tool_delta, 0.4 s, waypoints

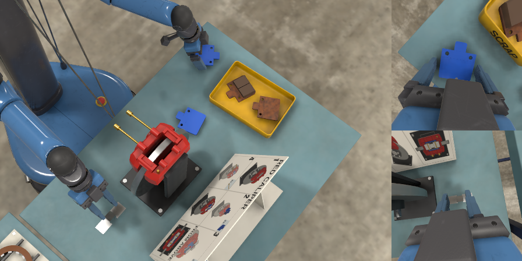R -193 1591 375, 45 82 -36, -63 0 -77, 40. L 89 1696 939, 34 94 -2, -5 -1 -100, 94. Base. Camera 1716, 4 93 36, 100 -4 0

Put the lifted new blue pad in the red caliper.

R500500500 L499501500501501500470 B500500500
